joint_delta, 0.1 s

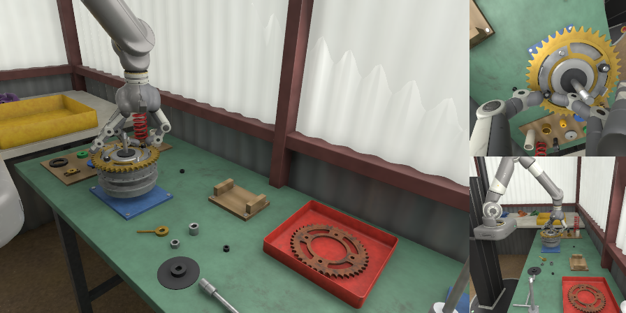R joints -35 22 -15 119 -4 47 -155, 485 177 883, 0 0 -100, -93 38 0, 13, tips 0 -20 158, 30 124 157, 0 17 160, -30 120 162. Torso joints 704. Base. Camera 140 -581 1243, 61 66 -44, 75 -66 5

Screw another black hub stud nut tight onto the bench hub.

R499500499500501500503498t500503500i500500500m500498500r500505496 B500500500
